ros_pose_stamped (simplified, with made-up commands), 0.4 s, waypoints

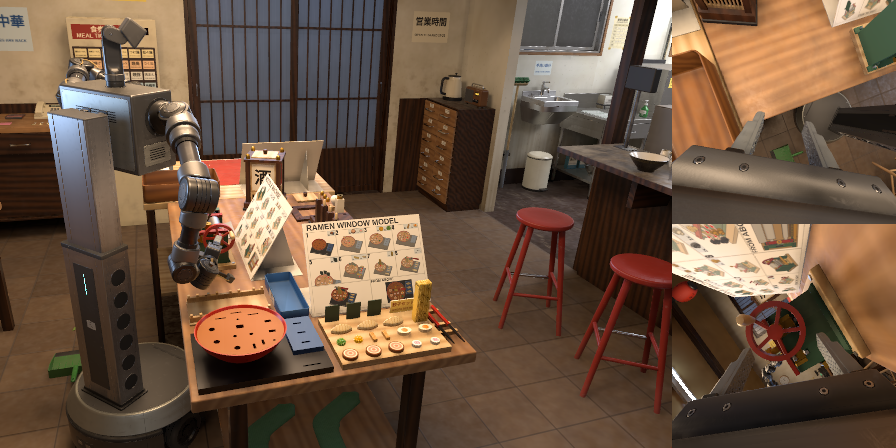R 46 -411 120, 85 53 -8, -24 25 -94, 88. L 432 213 284, 10 -40 -91, -97 -26 0, 53. Base. Camera -1264 -1582 941, 82 44 -38, 48 -87 4
right_pose: {position: {x: 0.0460, y: -0.4107, z: 0.1204}, orientation: {x: -0.570, y: 0.462, z: -0.222, w: 0.642}}
right_gripper: {position: 0.0876}
left_pose: {position: {x: 0.4321, y: 0.2133, z: 0.2838}, orientation: {x: 0.774, y: -0.596, z: 0.168, w: 0.131}}
left_gripper: {position: 0.0535}
base: {forward: 0.0000, left: 0.0000, turn_left: 0.000}

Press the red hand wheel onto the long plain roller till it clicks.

right_pose: {position: {x: 0.0372, y: -0.4171, z: 0.1214}, orientation: {x: -0.569, y: 0.463, z: -0.224, w: 0.642}}
left_pose: {position: {x: 0.4324, y: 0.2134, z: 0.2836}, orientation: {x: 0.774, y: -0.596, z: 0.168, w: 0.132}}
